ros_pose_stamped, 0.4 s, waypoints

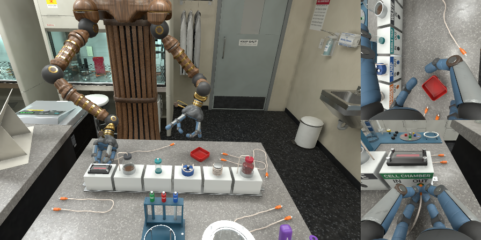R 768 -24 49, 86 -2 -51, -38 -70 -61, 4, tips 0 -11 178, 11 1 179, 0 13 180, -13 0 179. L 616 416 161, 36 -37 -86, -74 -67 -2, 35, tips 0 27 163, 146 0 157, 0 -28 162, -146 0 157. Base. Camera 1662 394 812, -88 0 -47, -1 100 2
right_pose: {position: {x: 0.7682, y: -0.0240, z: 0.0487}, orientation: {x: -0.798, y: 0.343, z: -0.461, w: 0.183}}
right_gripper: {position: 0.0039}
right_thumb: {thumb_x: 0.0000, thumb_y: -0.0108, thumb_z: 0.1777}
right_index: {index_x: 0.0111, index_y: 0.0007, index_z: 0.1786}
right_middle: {middle_x: 0.0003, middle_y: 0.0126, middle_z: 0.1801}
right_ring: {ring_x: -0.0127, ring_y: -0.0002, ring_z: 0.1791}
left_pose: {position: {x: 0.6156, y: 0.4157, z: 0.1609}, orientation: {x: 0.880, y: -0.393, z: 0.248, w: 0.101}}
left_gripper: {position: 0.0349}
left_thumb: {thumb_x: 0.0000, thumb_y: 0.0270, thumb_z: 0.1632}
left_index: {index_x: 0.1461, index_y: 0.0000, index_z: 0.1575}
left_middle: {middle_x: 0.0001, middle_y: -0.0275, middle_z: 0.1625}
left_ring: {ring_x: -0.1460, ring_y: 0.0000, ring_z: 0.1574}
base: {forward: 0.0000, left: 0.0000, turn_left: 0.000}

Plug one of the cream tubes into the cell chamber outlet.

right_pose: {position: {x: 0.7821, y: -0.0267, z: 0.0514}, orientation: {x: -0.794, y: 0.343, z: -0.467, w: 0.184}}
right_gripper: {position: 0.0000}
right_thumb: {thumb_x: 0.0000, thumb_y: 0.0121, thumb_z: 0.1617}
right_index: {index_x: -0.0238, index_y: -0.0001, index_z: 0.1516}
right_middle: {middle_x: 0.0002, middle_y: -0.0262, middle_z: 0.1501}
right_ring: {ring_x: 0.0243, ring_y: 0.0000, ring_z: 0.1511}
left_pose: {position: {x: 0.6162, y: 0.4159, z: 0.1603}, orientation: {x: 0.880, y: -0.393, z: 0.248, w: 0.101}}
left_gripper: {position: 0.0351}
left_thumb: {thumb_x: 0.0000, thumb_y: 0.0269, thumb_z: 0.1632}
left_index: {index_x: 0.1462, index_y: 0.0000, index_z: 0.1577}
left_middle: {middle_x: 0.0001, middle_y: -0.0277, middle_z: 0.1624}
left_ring: {ring_x: -0.1461, ring_y: 0.0000, ring_z: 0.1573}
base: {forward: 0.0002, left: -0.0002, turn_left: 0.000}
